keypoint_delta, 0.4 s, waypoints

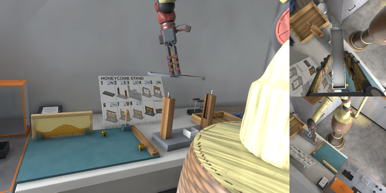R 142 77 840, 25 96 -7, -22 -1 -98, 49. Base. Camera 1272, 2 24 97, 100 -7 0

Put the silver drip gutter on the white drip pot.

R564515513469499521532499541
